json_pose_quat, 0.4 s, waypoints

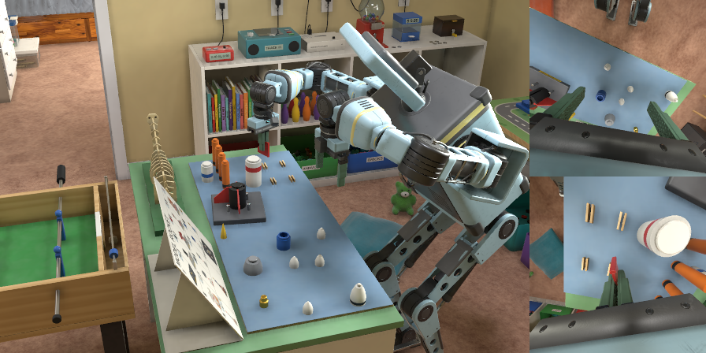R 428 -462 112, -1 0 -100, 96 28 -1, 3. L 456 45 261, 0 0 -100, 0 100 0, 110. Base. Camera 1272 1357 1096, -37 -79 -48, -91 42 0
{"right": {"position": [0.428, -0.462, 0.112], "rotation": [0.003, -0.601, -0.799, 0.001], "gripper": 0.003}, "left": {"position": [0.456, 0.045, 0.261], "rotation": [0.000, 0.000, 1.000, 0.000], "gripper": 0.110}, "base": [0.000, 0.000, 0.000]}

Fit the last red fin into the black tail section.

{"right": {"position": [0.455, -0.421, 0.159], "rotation": [0.008, -0.269, -0.963, 0.000], "gripper": 0.000}, "left": {"position": [0.455, 0.045, 0.261]}}
